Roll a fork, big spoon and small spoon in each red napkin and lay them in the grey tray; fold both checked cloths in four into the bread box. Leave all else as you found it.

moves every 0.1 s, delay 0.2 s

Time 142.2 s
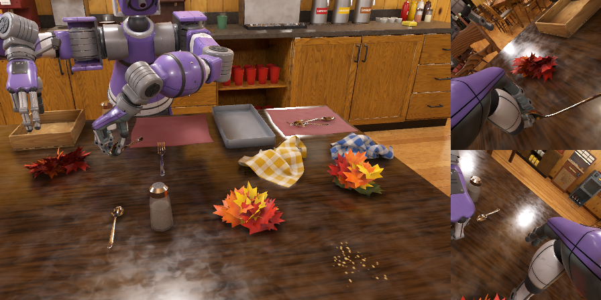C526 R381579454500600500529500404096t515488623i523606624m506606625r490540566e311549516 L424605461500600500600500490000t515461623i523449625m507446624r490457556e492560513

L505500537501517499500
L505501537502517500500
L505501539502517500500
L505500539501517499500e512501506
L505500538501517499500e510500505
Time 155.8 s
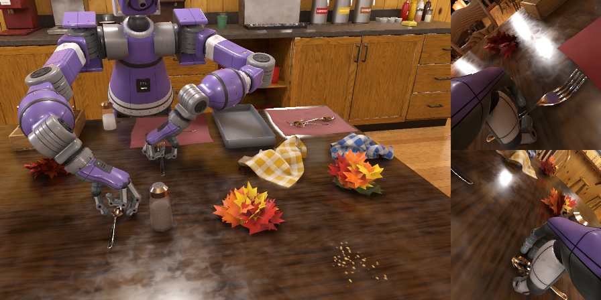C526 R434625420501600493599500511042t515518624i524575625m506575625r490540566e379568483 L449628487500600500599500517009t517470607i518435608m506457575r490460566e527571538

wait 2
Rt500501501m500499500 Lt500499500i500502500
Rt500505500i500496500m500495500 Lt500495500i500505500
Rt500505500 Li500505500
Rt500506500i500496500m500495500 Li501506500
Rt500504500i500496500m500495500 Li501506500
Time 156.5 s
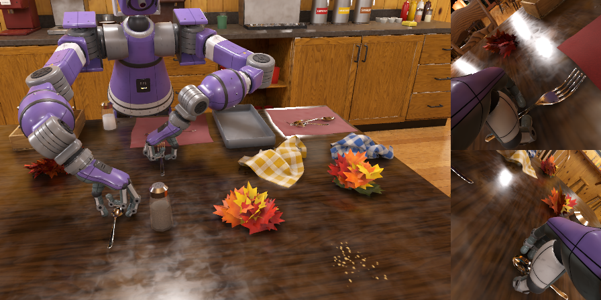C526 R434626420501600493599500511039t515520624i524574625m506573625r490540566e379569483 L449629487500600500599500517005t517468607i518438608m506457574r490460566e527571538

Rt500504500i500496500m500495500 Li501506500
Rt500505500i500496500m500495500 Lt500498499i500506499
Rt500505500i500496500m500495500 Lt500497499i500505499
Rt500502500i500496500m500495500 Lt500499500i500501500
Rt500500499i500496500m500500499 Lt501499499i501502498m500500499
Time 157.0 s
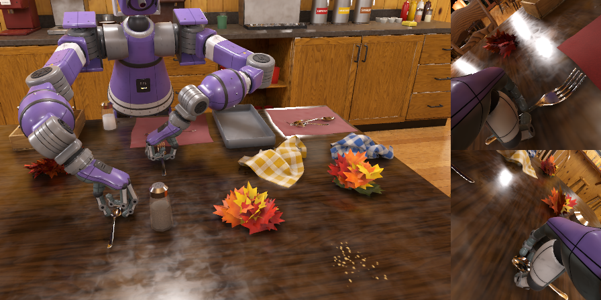C526 R434625420501600493599500511027t515525625i524569625m506566626r490540566e379569483 L449629487500600500599500517000t517464607i519446608m506457574r490460566e527571538

Ri500496500 Lt501498498i501504497m500500497r500500498
Ri500496500 Lr500500497
Ri500495500 Lt500495498i500505498m500500497
Ri500495500 Li501506498m500500497r500500497
Rt500499501i500495500m500501501 Lt500494497i501506497m500500497r500500497
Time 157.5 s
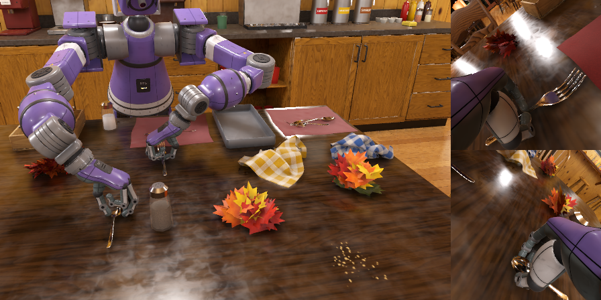C526 R434625420501600493599500511024t515525624i524563625m506565625r490540566e379569483 L450629487500600500599500517000t518465606i519447608m506457572r490460564e527571538

Ri500494500 Lt501493497i502507496m500500497
Ri500494499 Lm500500497r500500497
Ri499493500
Ri499494500 Lt500496498i499504498m500500497r500499498
Rt500503500m500499500
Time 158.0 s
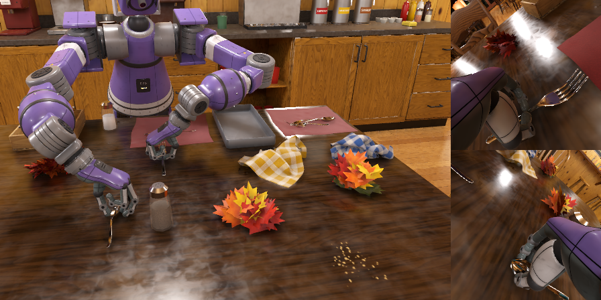C526 R434625420501600493599500511022t515524625i524556625m506566626r490540566e379569483 L449629487500600500599500517000t518465607i521448608m507457567r490460559e527571538

Rt501508499i499498499m500496499r500500499 Lm500499500r500499500
Rt501513498i499496498m500493498r500500497
Rt501514496i499495497m500492497 Lt501494497i501505497m500499500r500499500
Rm500495498r500500497
Rt501508498i499496499m500497500r500500497 Lt501493497i501506496m500500498r500499498
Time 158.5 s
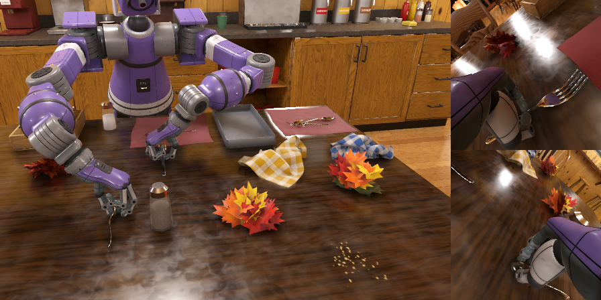C526 R434626420501600493599500511009t515532624i523551625m506561624r490540564e379569483 L449629487500600500599500517000t517465606i519448608m507456566r490459558e527571538

Rt501504499i499496499m500499500
Rr500500497
Rt501506499i499494498m500498500r500500497
Rm500498500 Li501507496m500499499r500499499
R501499500i499494498r500501497 L500499500t501492496
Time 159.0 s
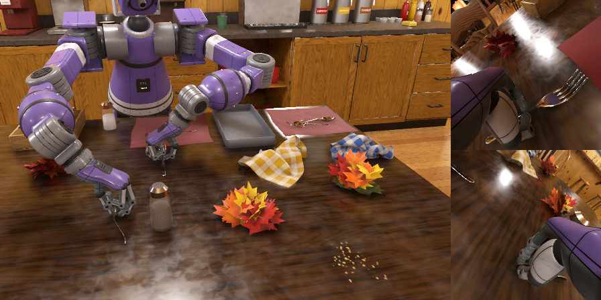C526 R433626420501600493599500511001t515537622i523550625m506557623r490540560e379569483 L449629487500600500599500517000t517465606i519448608m507456564r490457557e527571538

R500498500t502508498i498493498m500497499 L500498500
R500497500 L500496500
R500495500t502509497i498492497m500497499r500501499 L500494500
R500494500t502510497m500496499 L500493500t501494497i501506496
R499492500r500502499 L500492500t501496498i501504497m500501501r500501501
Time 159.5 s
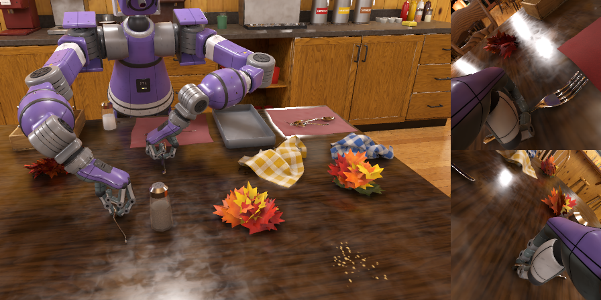C526 R434625420501600493599500511000t515537623i523548625m506556624r490541557e379568482 L449628487500600500599500517000t517465606i519448608m507455563r490456556e527571538

R499491501e493493498 L500491500m500501503r500501503
R498488502 L500488501
R496487503 L500486502
R496484504 L499485502t501494497i501505497r500501501
R496484505 L499485501r500501500
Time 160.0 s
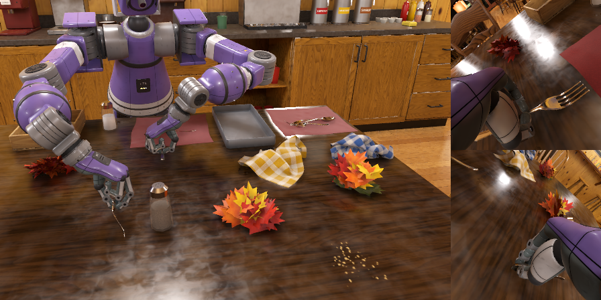C526 R433620420501600493599500511000t515537623i524548625m506555624r490543555e376566482 L450622488500600500599500517000t517465606i519448608m507456566r490457558e528569538

R496484504 L500485501t501493497i501506497m500500499r500500499
R496486503 L500487502t501492496m500500498r500499498e502490500
R497490503 L500490502m500499498
R498494502 L500494501i501506496m500499498r500499498
R499497501 L501497500
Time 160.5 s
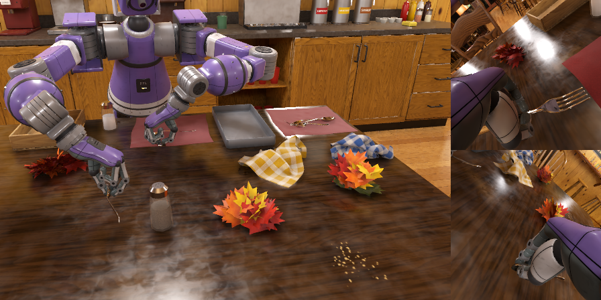C526 R431612422501600493599500511000t515537623i524548625m506555624r490543555e369563482 L449615488500600500599500517000t517464607i519448608m507456565r490457557e529565538

hold
Rt503510497i497492497
hold
hold
R500500500500499500500 L500500501
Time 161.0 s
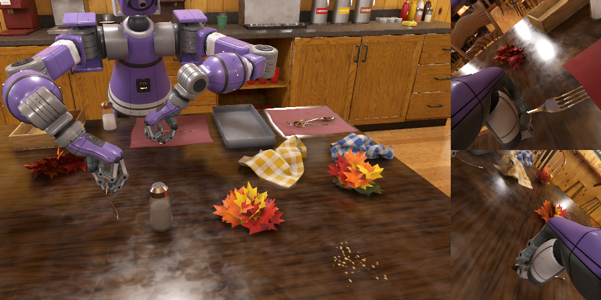C526 R431611423501600493599500511000t515537623i524548625m506555624r490543555e368562482 L450614489500600500599500517000t517464607i519448608m507455563r490457556e529564539

R499499501 L500499502500502500500
R497497503 L500497504500505500500
R495495505500499500500 L500494506500507500500
R495493507 L501492509500509500500
R494491509501498500500 L501491511500512500500
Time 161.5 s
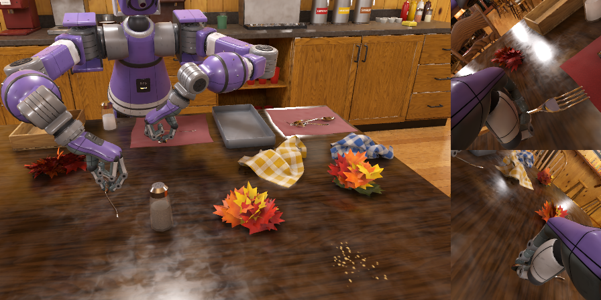C526 R430610424501600493599500512000t515537624i524548625m506555624r490543555e367562482 L450613490500600500599500512000t517465607i519448608m507455563r490457556e529564539

R493491510501498500500 L501491512500514500500
R492491510501497500500 L501490512500514500500
R493492511501497500500t504511497 L501491513501514500500
R493493512501497500500 L501493514501514499500
R494495513501497500500 L501496514501514499500
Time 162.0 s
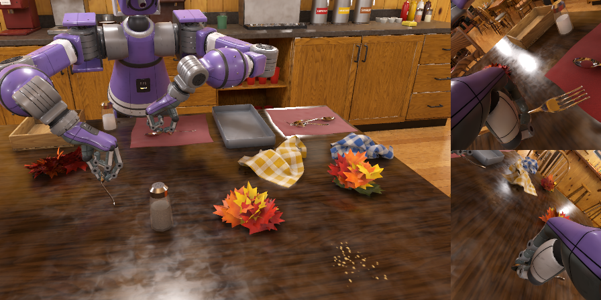C526 R426606429501600494599500516000t515537624i524548625m506555624r490543555e360561483 L450608496500600499599500490000t517465607i519448608m507455563r490457556e529563539

R495496513501497500500e488496503 L501498514502514499500e498497496
R495498513501496500500 L501500515502514499500e497497496
R495498513501496500500i496491496 L501501515502514498500
R495499514501496500500 L500502516502515498500
R496499514501496501500 L500502516502514498500
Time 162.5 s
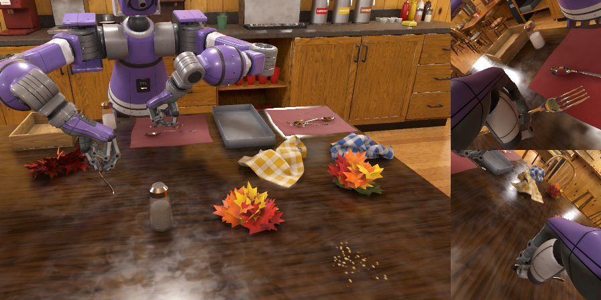C526 R423603435501600495598500522000t516537624i524548625m506555624r490543555e354560485 L451607503502600501593499465000t517465607i519448608m507455563r490457556e528562537

R496499514501496501500i498492497 L501501516502514498500
R496499514501496500500 L501501515502514499500
R495499514501496500500 L500501515502514499500
R495499514501496500500 L500501515502514498500t502492495i501505497
R496499514501496500500 L501501515502514498500
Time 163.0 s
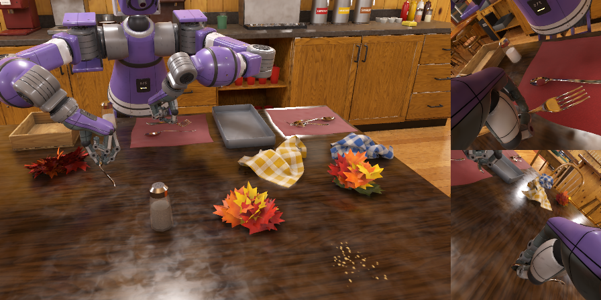C526 R421603443501600497596500529000t515536624i523548625m506554624r490543555e349560486 L451608512505600503581498441000t517465607i519448608m507455563r490457556e526563535

R496499514501496500500 L501501516502514498500e496497495
R496499514501496500500 L500501516502514499500
R495499514501496500500 L500501515501514499500
R495499514501496501500 L501502516502514498500
R496499514501496501500 L501501516502514498500
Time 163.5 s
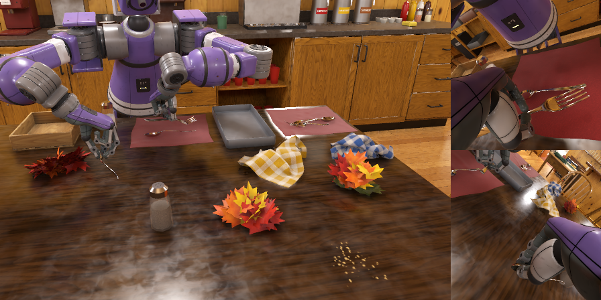C526 R419602451501600498593500536000t515536624i523548625m506554624r490543555e344561488 L452608520509600504563498422000t517464607i519448608m507455563r490457556e524562532

R496499513501496500500 L500501515502514499500
R496499513501496500500 L500501515502514499500
R496499514501496500500e493497503 L501502516502514498500
R496499514501496500500 L501503516501513498500
R496499514500496500500 L501505515501512498500e493500494
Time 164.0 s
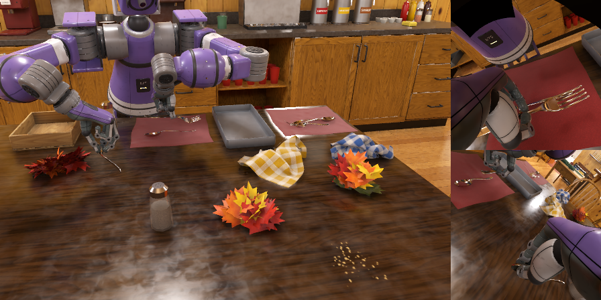C526 R417602458500600499590500543000t515536624i523548625m506554624r490543555e340561490 L452609528512599504541499409000t517464607i519448608m507455563r490457556e521564530

R497499514500497500500 L500507515501511499500e494501495
R498499514501497500500 L500511514501509499500
R499499514501496500500 L500514514501508499500
R500500512500496500500 L500515513501507499500
R500500511500497500500 L499515511500505499500
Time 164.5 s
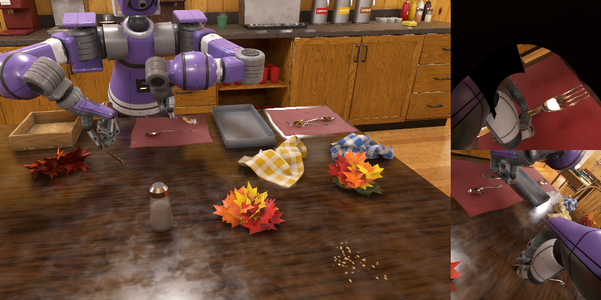C526 R415601465500600500587500548000t515536624i523548625m506554624r490543555e336560492 L453613536516599503522499402000t517464607i519448608m507455563r490457556e518565527

R500500510500497500500 L499515509500504499500
R500500509 L500513507500503500500
R500500507500499500500 L500511504
R500500505500499500500 L500509502
R500500504 L500508500500500500500
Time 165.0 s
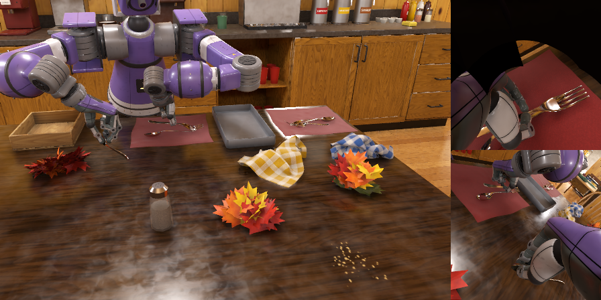C526 R415601471500600500585500553000t515536624i523548625m506554624r490543555e335561493 L453621541517599502514500401000t517464607i519448608m507455563r490457556e516570527

R500500503500499500500 L500506500
R500500502 L500504500
R500500502 L500503500
hold
hold
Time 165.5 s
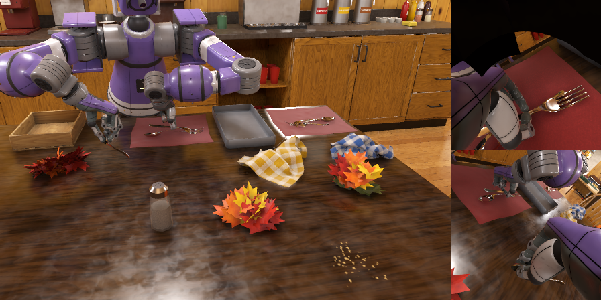C526 R415601473500600500584500554000t515536624i523548625m506554624r490543555e334561494 L453624541517599502514500401000t517464607i519448608m507455563r490457556e515573528

Li501504498
Lt500496498i500502499
Lt500501500i499500500
Li500499500
Lt500502500i500498500
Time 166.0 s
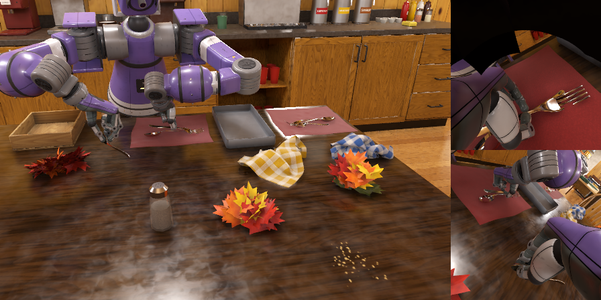C526 R415601473500600500584500554000t515536624i523548625m506554624r490543555e334561494 L453624541517599502514500401000t517464607i519448608m507455563r490457556e515573528

Lt500503500i500497500
Lt500505500i499496500
Lt500508500i499489500m500501505r500502504
Lt500505500i499490500m500500506r500501505
Lt500502500m500500506r500501505
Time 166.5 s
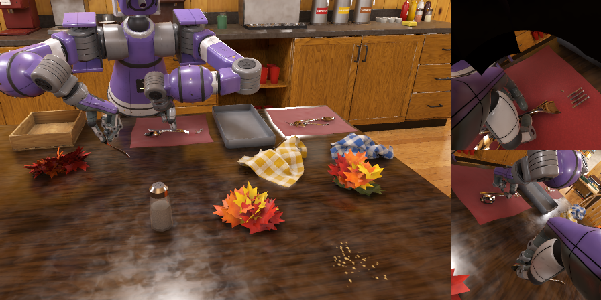C526 R415601473500600500584500554000t515536624i523548625m506554624r490543555e334561494 L453624541517599502514500401005t517469607i519444608m507455563r490457556e516573528

Lt500499500m500500506r500501506
hold
Rt505512496 Lm500501504r500501504
hold
hold
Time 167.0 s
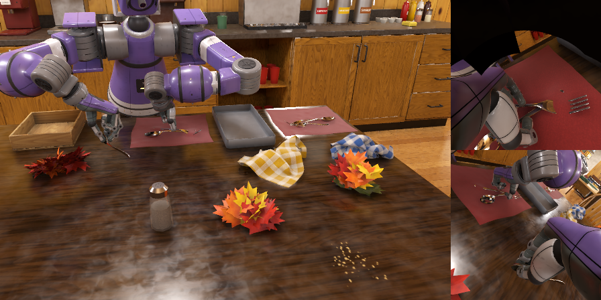C526 R415601473500600500584500554000t515536624i523548625m506554624r490543555e334561494 L453624541517599502514500401012t517472607i518435608m507456573r490459565e515573528

hold
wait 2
L500498500t499504500i499496500
L500496500
L500493499t500503500
L500490499
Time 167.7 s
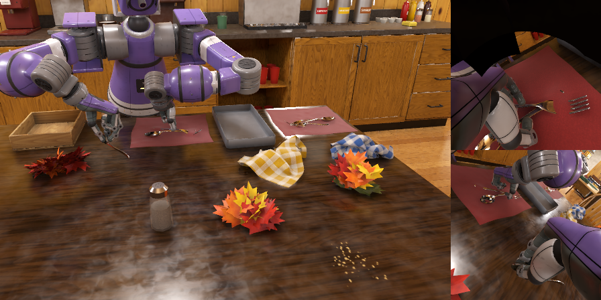C526 R415601473500600500584500554000t516537624i523548625m506554624r490543555e334561494 L453624541517599502514500401014t517474606i517433608m507456574r490460566e515573528

L501486498e502489498
L502484498500498501500e506488501
L505482496499495502500e512487506
L508480494499492503500t500503500i500497500
L511478493498489505500t498508501i499492500
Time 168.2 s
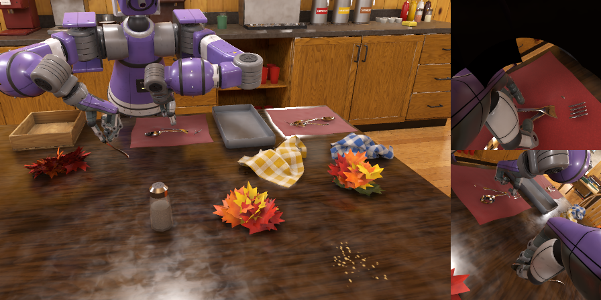C526 R415601473500600500584500554000t516537624i523548625m506554624r490543555e334561494 L453617541516599502516500401017t517475607i517431608m507456574r490460566e516569527

L513477492498486506500t499509502i499491501
L515477491498485506500t499507502i499493501
L515478490498485506500
L515480490498485505500
L516484491499485504500t500501500
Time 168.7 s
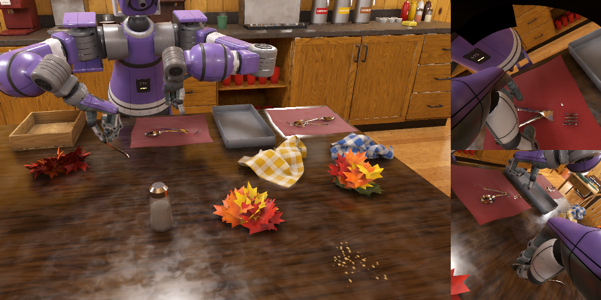C526 R415601473500600500584500554000t516537624i523548625m506554624r490543555e334561494 L460605536506600501538499407031t516485608i516421609m507456574r490460566e528562537

L517488491499485502500
L518492491500485501500
L518495491500485500500e512493522
L518496490500484500500e511493522
L519496490500484500500
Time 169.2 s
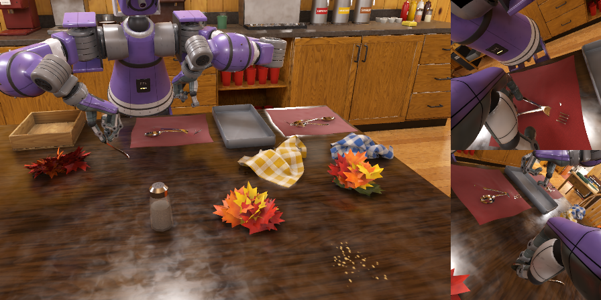C526 R415601473500600500584500554000t516537624i523548625m506554624r490543555e334561494 L468598531501600500562500421032t516486609i516421609m507456574r490460566e538558551

L519496491500484500500
L519496491500484499500
Rt503511496m500498499 L518496491500484499500
L518496490500484500500
L519497491500484500500
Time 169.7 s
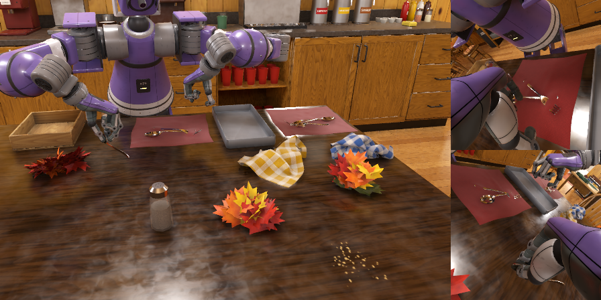C526 R415601473500600500584500554000t516537624i523548625m506554624r490543555e334561494 L478596526501600500582499443032t516486609i516421609m507456574r490460566e543556562

L519497491500484500500
L519496491500484500500
L519496490500484500500
L519496490499484499500
L519496491499484499500
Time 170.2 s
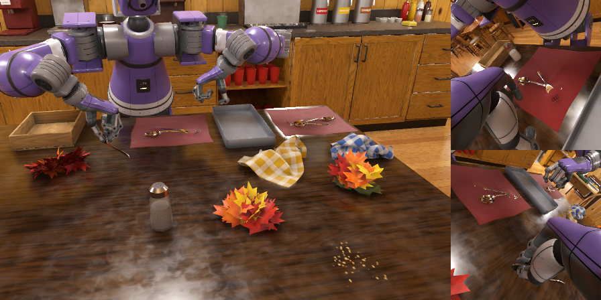C526 R415601473500600500584500554000t516537624i523548625m506554624r490543555e334561494 L488594521500600501595500469032t516486609i516421609m507456574r490460566e545555571

L518496491500484500500e502494514
L518496491500484500500
L519496490500484500500
L519497491499484500500
L519497491499484500500
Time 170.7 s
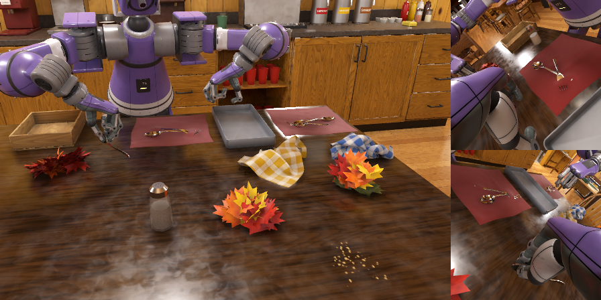C526 R415601473500600500584500554000t516537624i523548625m506554624r490543555e334561494 L498592516501600501600499499032t516486609i516421609m507456574r490460566e547553579

L519496491500484500500
L518496490500484500500
L518496490499484500500
L518496491499485500500
L517496493500486500500
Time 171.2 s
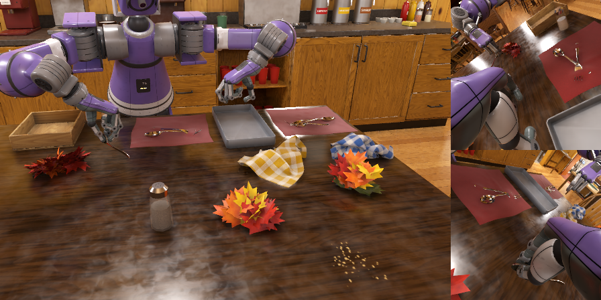C526 R415601473500600500584500554000t516537624i523548625m506554624r490543555e334561494 L508590511500600500596500528032t516486609i516421609m507456574r490460566e547553584

L515497493500488500500
L510498495500491499500
L506499497500494499500
L503499498
hold
